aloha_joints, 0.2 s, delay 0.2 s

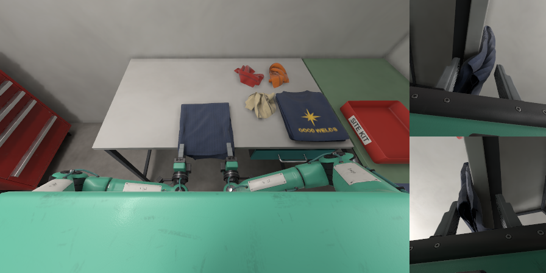R joints 41 33 -112 110 -54 -96 23, 457 -113 800, 100 2 -7, -7 0 -100, 56. L joints 30 34 -100 111 -60 -90 16, 450 106 804, 100 1 -8, 8 1 100, 56. Torso joints 677. Base. Head 0 58. Camera 123 0 1453, 53 0 -85, 0 -100 0
[0.528, 0.590, -1.738, 1.930, -1.042, -1.578, 0.282, 0.51, 0.717, 0.570, -1.960, 1.917, -0.939, -1.678, 0.394, 0.51, 0.677, 0.000, 0.000, 0.000, 0.001, 1.011]

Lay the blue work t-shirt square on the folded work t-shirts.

[0.528, 0.593, -1.737, 1.941, -1.044, -1.581, 0.274, 0.31, 0.720, 0.575, -1.957, 1.934, -0.940, -1.682, 0.382, 0.33, 0.677, 0.000, 0.000, 0.000, 0.001, 1.011]
